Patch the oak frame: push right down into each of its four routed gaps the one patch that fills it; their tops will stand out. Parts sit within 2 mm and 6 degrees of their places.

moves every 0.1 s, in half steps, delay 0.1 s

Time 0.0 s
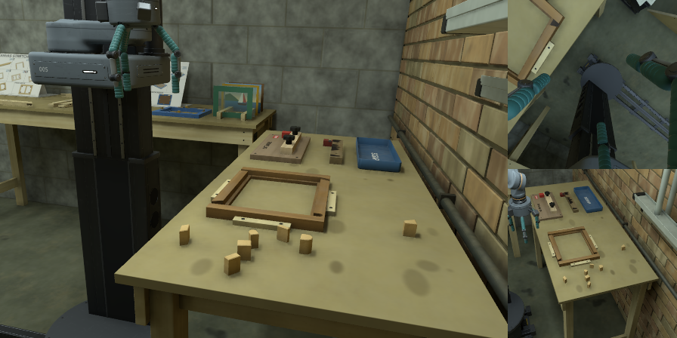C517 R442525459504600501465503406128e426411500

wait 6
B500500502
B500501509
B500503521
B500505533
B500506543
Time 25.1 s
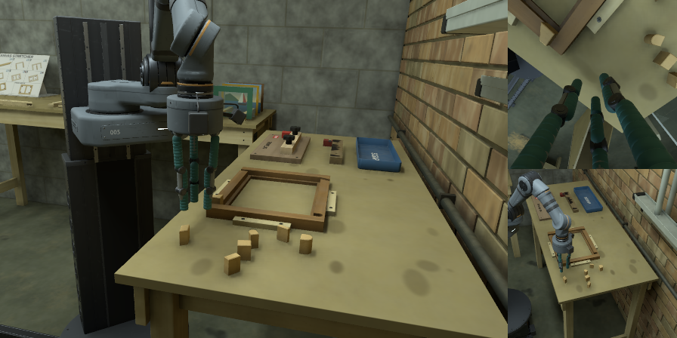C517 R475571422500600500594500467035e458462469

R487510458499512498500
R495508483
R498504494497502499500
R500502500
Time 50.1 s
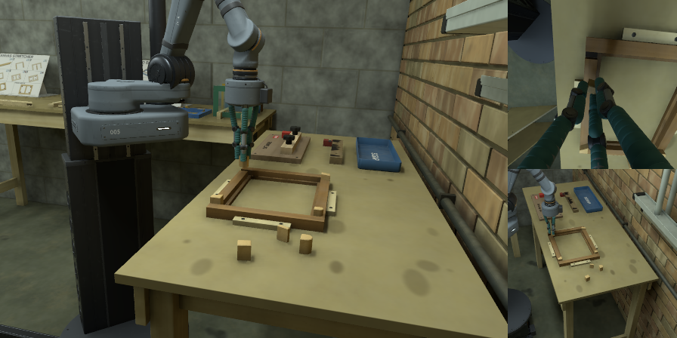C517 R496568504501600499579500561015e462450523

R501520530502486499500
R499512509
R500504500
R501500497500500500500
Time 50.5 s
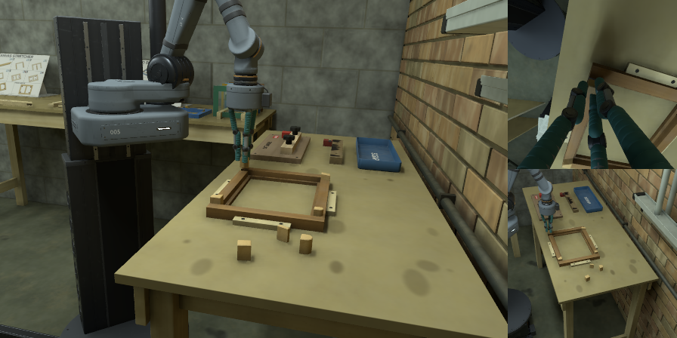C517 R496573513501600500569499572015e464451527

R502500499
hold
R500500500
hold
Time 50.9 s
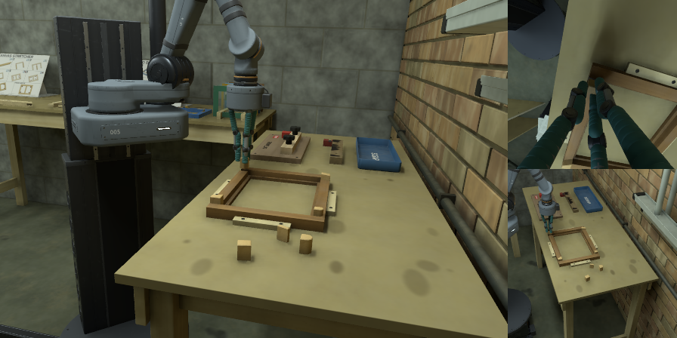C517 R497573513501600500569499572015e464451526

hold
R500502500
R498502501500498500500
R498504501
R499504498
R500506500
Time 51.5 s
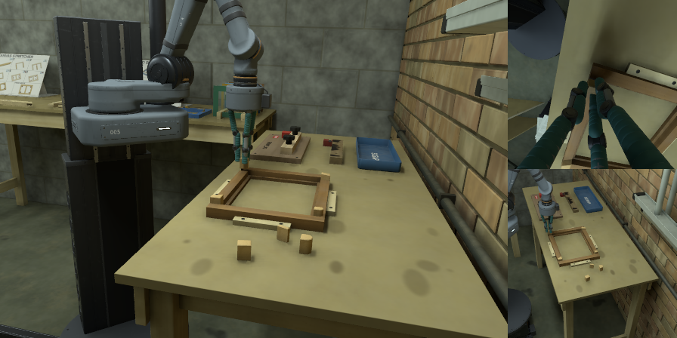C517 R496573513501600500568499573015e465451526

R500506500
R500508500
R500508500
R502510499e508508503
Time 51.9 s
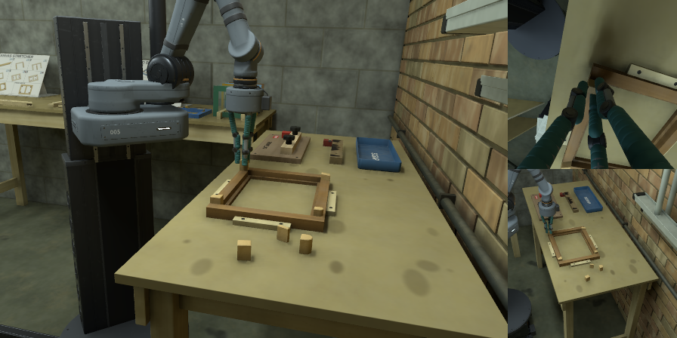C517 R496575512501600500568499573015e466452526

R502510499e509510505
R501510502e508508503
R500510500e507506501
R500508500e506506500
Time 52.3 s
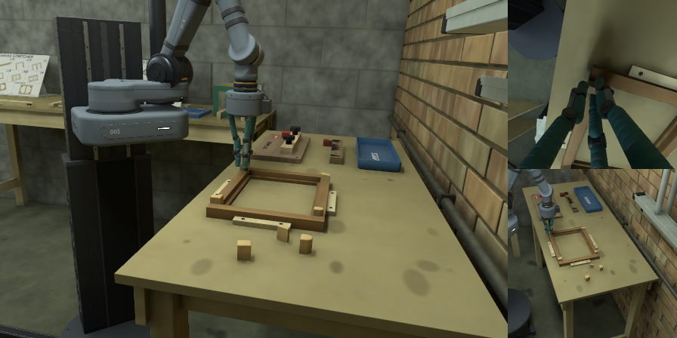C517 R497577512501600500568499573015e468453526

R500506500
R500506500
hold
hold
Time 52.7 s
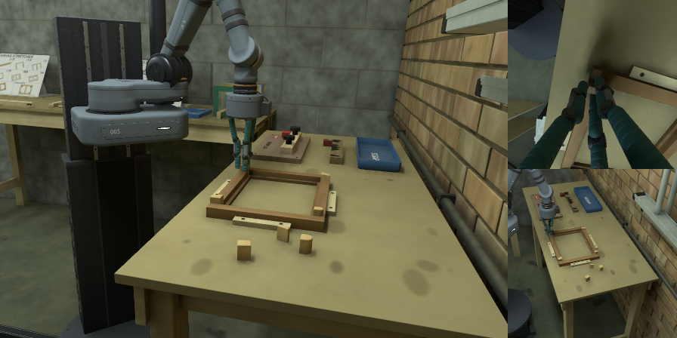C517 R497578512501600500568499573015e469454526

R500502500501500502510
R500500500501500502508
hold
hold
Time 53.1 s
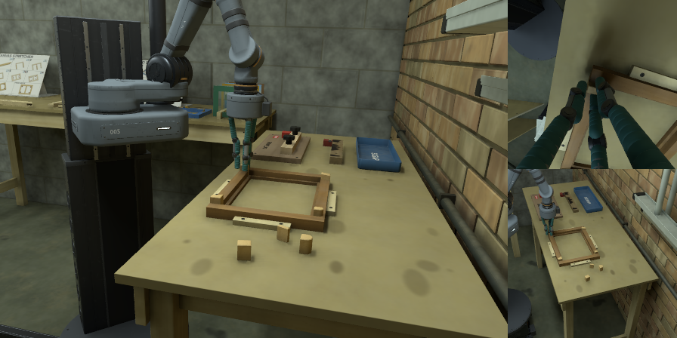C517 R497578512500600500568499573022e469454526

hold
hold
hold
R500496500500500500510
R500488500
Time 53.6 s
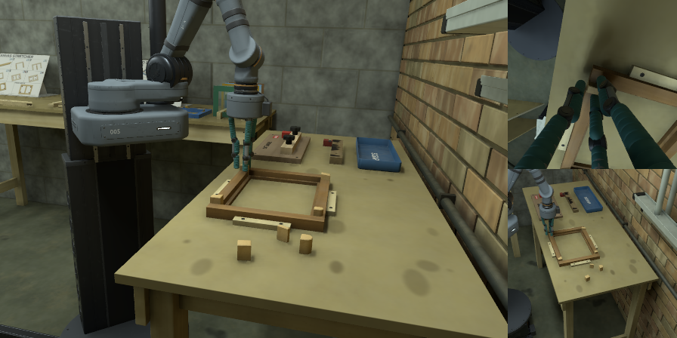C517 R497578512500600500568500573023e469454526

R500468500
R498448501
R494428500
R490416502
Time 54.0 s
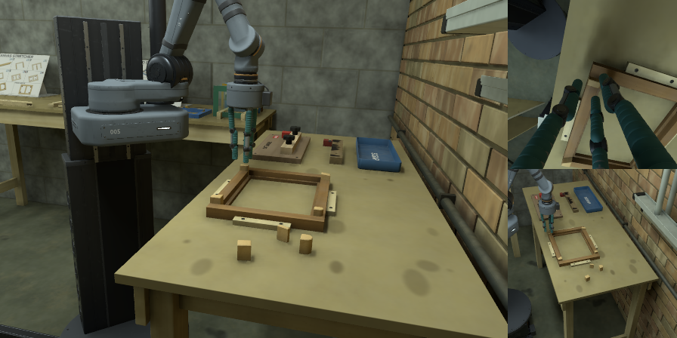C517 R496569513501600500568499573033e463451528

R486414503
R484422502
R484442502
R486462503499500503500
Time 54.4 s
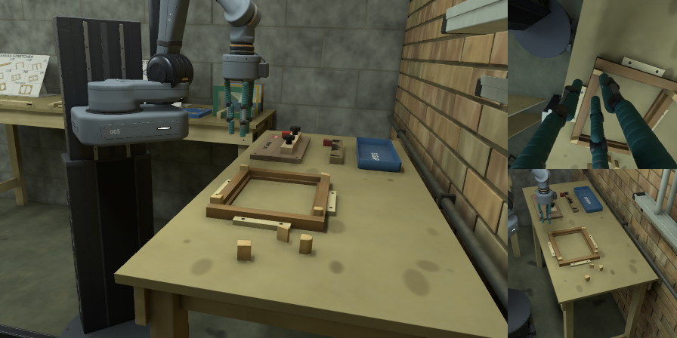C517 R493552513501600500568499573033e449447534

R492482501
R496494502
R500498500
hold
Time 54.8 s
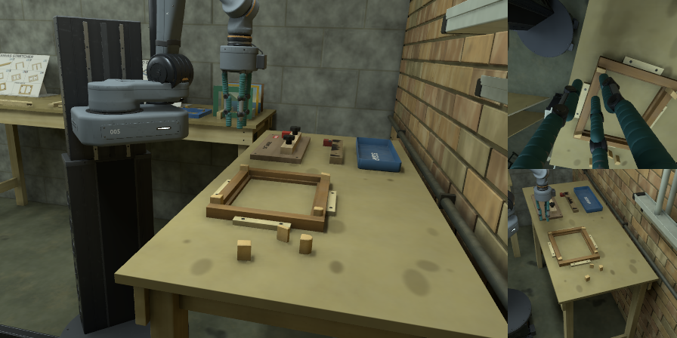C517 R492548514500600500568500573033e445446536

R500500500
hold
hold
hold
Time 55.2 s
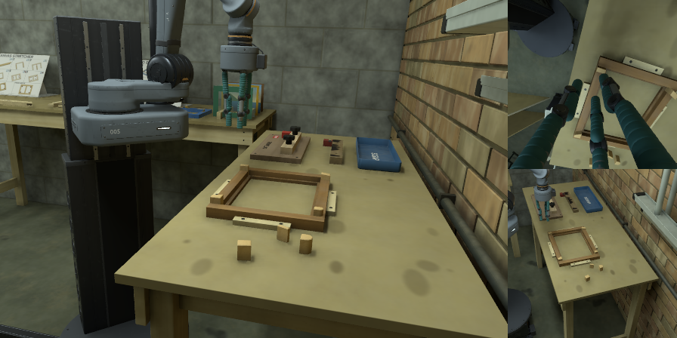C517 R492548514500600500568500573033e445446536

hold
hold
hold
hold
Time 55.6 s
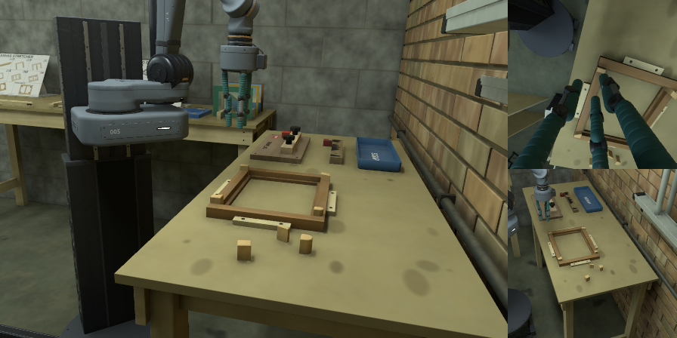C517 R492548514500600500568500573033e445446536

done
